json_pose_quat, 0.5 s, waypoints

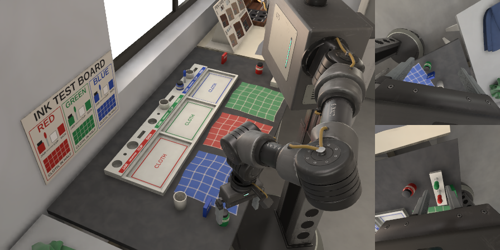R -151 -625 129, 0 0 -100, -86 50 0, 40. L 328 401 222, 0 0 -100, 94 33 0, 110. Base. Camera 535 998 1075, -8 -76 -65, -100 10 0
{"right": {"position": [-0.151, -0.625, 0.129], "rotation": [0.000, -0.498, 0.867, 0.000], "gripper": 0.040}, "left": {"position": [0.328, 0.401, 0.222], "rotation": [0.001, 0.578, 0.816, -0.001], "gripper": 0.110}, "base": [0.000, 0.000, 0.000]}

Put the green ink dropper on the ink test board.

{"right": {"position": [-0.150, -0.627, 0.069], "rotation": [0.000, -0.498, 0.867, -0.001]}}
